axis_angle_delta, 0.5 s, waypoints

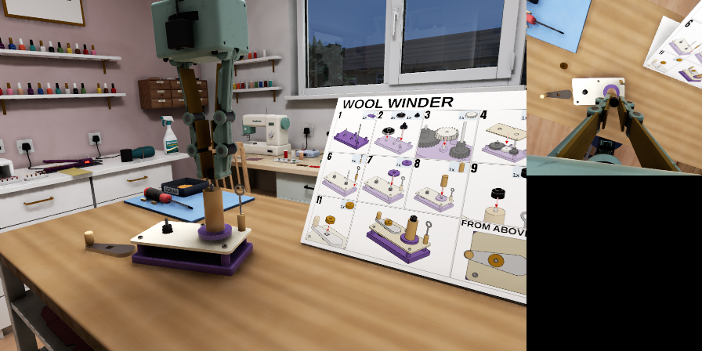R 633 46 172, 0 -2 -100, 5 -100 2, 20. Base. Camera 208 -296 270, 84 49 -22, 50 -87 -4

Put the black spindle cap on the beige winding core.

position: 0.2 0.8 -0.3; rotation: 0.63 0.01 0.78 1.5; gripper: 0.0
base: 0.0 0.0 0.0
